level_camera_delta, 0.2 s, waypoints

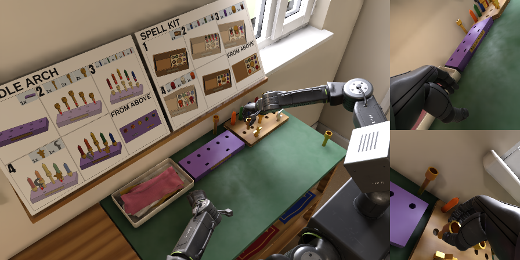R 234 978 1000, 0 100 0, -49 0 87, 19, tips 16 23 104, 20 53 105, 4 55 105, -9 36 47, -18 35 43. L 19 1022 608, -4 99 16, 23 17 -96, 38, tips 13 -14 105, 18 -64 105, 3 -64 105, -10 -65 102, -23 -67 92. Base. Camera 1091, 0 72 70, 100 0 0

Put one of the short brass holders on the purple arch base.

R461502477500493500485t499524491i498489496m501487495r500499500l500500500 L500500500500500500501t500500500i500500500m500500500r500501500l500500500 B500500500
